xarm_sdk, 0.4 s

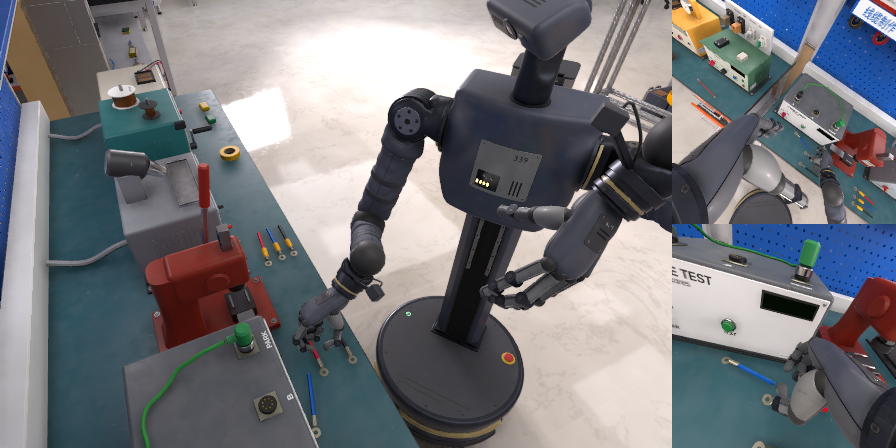R 544 -206 72, 37 19 -91, 68 -72 13, 8, tips 17 30 107, 18 64 108, 6 43 74, -10 40 66, -21 39 59. L 504 58 478, -15 -74 -66, -89 -18 41, 96, tips 15 12 123, 21 -106 124, 4 -106 125, -13 -107 122, -28 -104 102. Camera 952 72 893, -63 -37 -68, -50 87 0
right.set_servo_cartesian([543.8, -206.2, 72.3, 171.8, -23.3, 46.8])
right.set_gripper_position(75)
right.move_thumb(17.3, 30.3, 106.7)
right.move_index(17.8, 64.3, 107.7)
right.move_middle(6.1, 43.2, 74.1)
right.move_ring(-10.1, 39.8, 65.8)
right.move_little(-20.9, 39.0, 59.1)
left.set_servo_cartesian([503.8, 58.3, 477.8, 148.0, -38.9, -56.9])
left.set_gripper_position(850)
left.move_thumb(15.0, 12.0, 123.1)
left.move_index(21.1, -105.6, 124.2)
left.move_middle(4.0, -106.2, 125.3)
left.move_ring(-12.6, -106.9, 121.5)
left.move_little(-28.2, -104.4, 102.2)

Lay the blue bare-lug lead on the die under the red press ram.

right.set_servo_cartesian([559.4, -180.0, 41.2, 176.8, -19.0, 39.8])
right.set_gripper_position(74)
right.move_thumb(17.3, 30.2, 106.7)
right.move_index(17.7, 64.3, 107.7)
right.move_middle(6.0, 43.3, 73.6)
right.move_ring(-10.2, 40.0, 66.3)
right.move_little(-20.6, 39.0, 59.1)
left.set_servo_cartesian([503.9, 57.6, 478.0, 147.9, -38.8, -57.0])
